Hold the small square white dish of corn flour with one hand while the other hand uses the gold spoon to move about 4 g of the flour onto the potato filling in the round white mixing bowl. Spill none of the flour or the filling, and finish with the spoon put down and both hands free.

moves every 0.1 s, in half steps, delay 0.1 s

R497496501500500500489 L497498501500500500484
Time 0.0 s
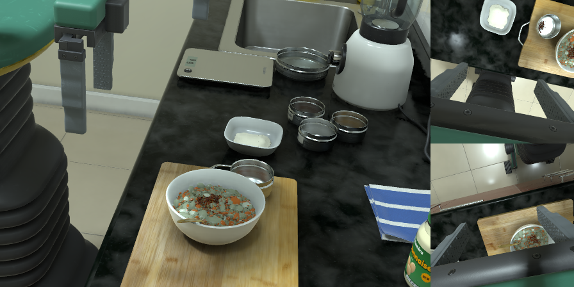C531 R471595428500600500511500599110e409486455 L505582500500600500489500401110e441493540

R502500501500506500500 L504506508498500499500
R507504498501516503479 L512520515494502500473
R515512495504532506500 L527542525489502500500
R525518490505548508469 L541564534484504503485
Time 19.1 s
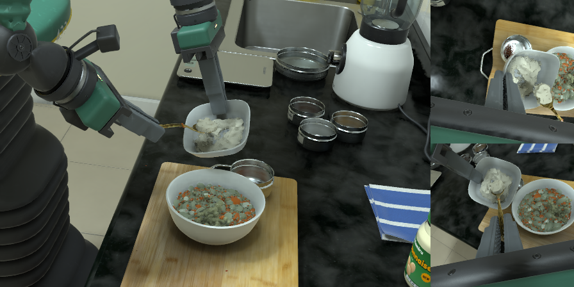C531 R490614449561565546550514414008e438496442 L515618477532594489482495402003e453503529

R494512500
R500518504499502504500
R504520508e532518501
R508522512501502498500
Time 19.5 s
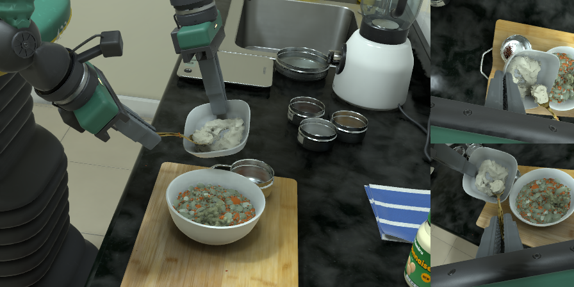C531 R490617449559569543546515413008e438496443 L515618476532594489482495402003e453503529

R510520512 L499496504500500500500
R510514512501500496500
R507508511501500496500
R505506508503500492500
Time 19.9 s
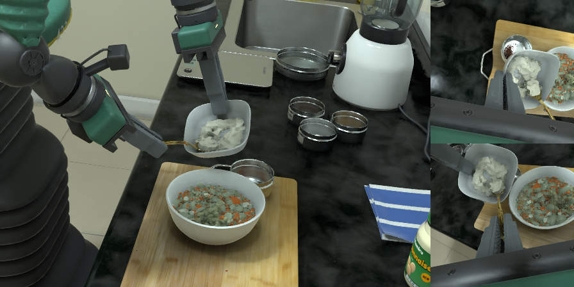C531 R492621450560567544546515413008e445500443 L515618477531594489482495402003e453503529

R504506508506502489500
R504504506507502488500
R506504507507502486500
R508504507507502488500
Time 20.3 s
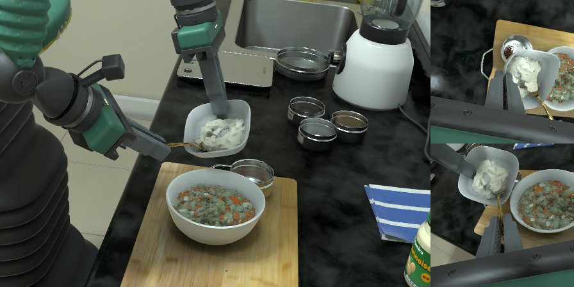C531 R494623452565561546547515413008e450505440 L515618477531594489482495402003e453503529

R507502509507500488500
R507502509507500488500
R509504510507502486500
R512504509507504486500
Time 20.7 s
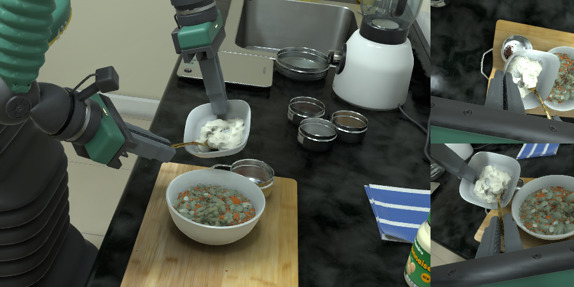C531 R496624453570552548548516414008e455511435 L515618477531594489482495402003e453503529

R512500509505502487500
R513494511503500491500
R515490512
R513488511500496496500 L497496503
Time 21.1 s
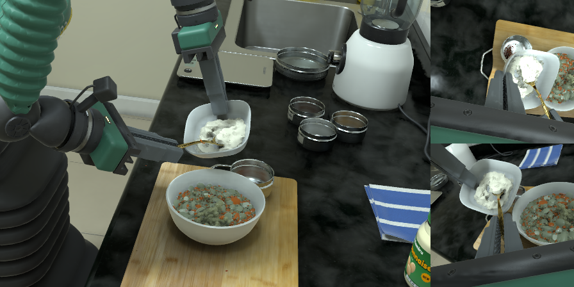C531 R499625454575544549548515414008e459517431 L515618476531594489482495402003e453503529

R510486508498492493500
R505484504501492492500
R501486503503496492500
R502486501503498492500
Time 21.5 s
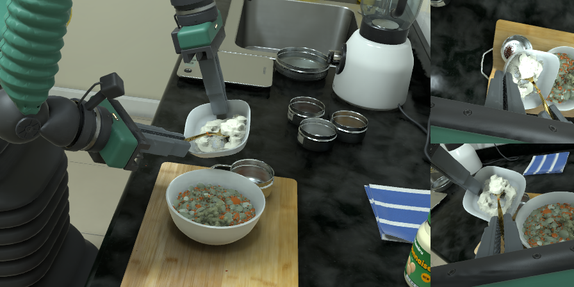C531 R501622455574541553552513416008e459517432 L515618477531594489482495402003e453503529

R499484502
R494480498499496497500
R488476491494492500500
R483470483488488504500
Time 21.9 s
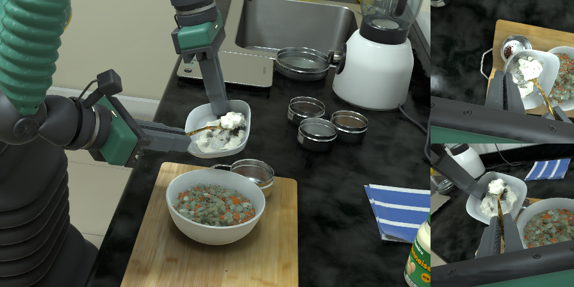C531 R501619455574539554554512417008e458517431 L515618477531594489482495402003e453503529

R480466480485484507500
R481470482487486506500
R486478486490488505500
hold
